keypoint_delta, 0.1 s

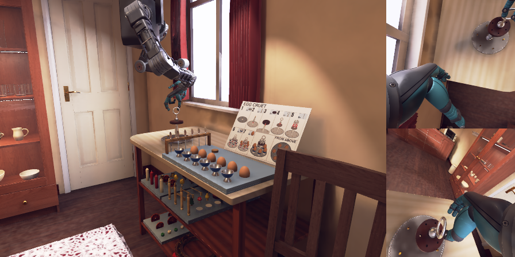R -128 229 1682, 0 100 0, -100 0 1, 45, tips 14 19 124, 24 79 126, 7 79 125, -10 40 66. L -135 152 1981, -68 71 19, -70 -70 14, 96, tips 15 12 123, 21 -106 124, 4 -106 125, -13 -107 122. Base. Camera 436, 0 21 98, 100 1 0

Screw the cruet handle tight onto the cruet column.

R509501477504501507492499493t497493500m500500500r500500500 L500500500499499499499500499t500500500i500500500m500500500r500500500 B500500500
